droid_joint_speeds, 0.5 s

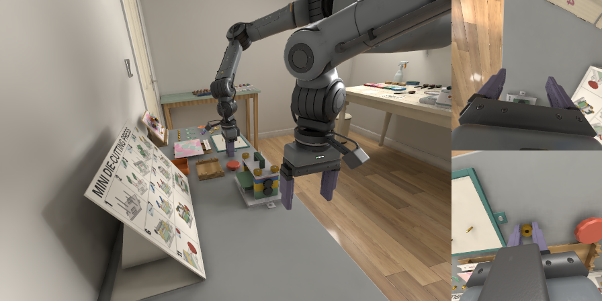R joints 78 43 -123 95 -49 -12 -40, 415 -278 17, 0 0 -100, -1 100 0, 24. L joints 88 51 -114 119 -68 -13 65, 374 251 146, 0 0 -100, 100 0 0, 83. Torso joints 600. Base. Camera 606 572 439, -18 -89 -42, -97 23 -7

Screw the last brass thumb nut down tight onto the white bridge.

[0.23, -0.15, -0.08, 0.30, -0.12, -0.03, -0.76, 0.86, 0.00, 0.00, 0.00, 0.00, 0.00, 0.00, 0.00, 0.12, 0.000, 0.000, 0.000, 0.000]
